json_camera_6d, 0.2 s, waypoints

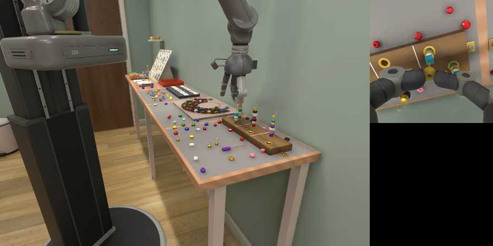R 198 -85 812, 2 92 38, -3 -38 92, 9, tips 0 -19 158, 30 111 167, 0 13 160, -30 117 164. Base. Camera 1138, -3 -93 -36
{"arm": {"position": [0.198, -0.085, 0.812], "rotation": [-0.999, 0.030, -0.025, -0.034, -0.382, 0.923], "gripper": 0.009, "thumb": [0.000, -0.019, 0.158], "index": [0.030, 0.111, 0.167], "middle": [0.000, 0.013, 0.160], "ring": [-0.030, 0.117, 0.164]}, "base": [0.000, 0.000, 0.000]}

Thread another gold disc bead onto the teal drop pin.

{"arm": {"position": [0.200, -0.083, 0.813], "rotation": [-0.999, 0.035, -0.022, -0.034, -0.385, 0.922], "gripper": 0.000, "thumb": [0.000, -0.017, 0.157], "index": [0.030, 0.111, 0.168], "middle": [0.000, 0.011, 0.158], "ring": [-0.030, 0.117, 0.164]}, "base": [0.000, 0.000, 0.001]}
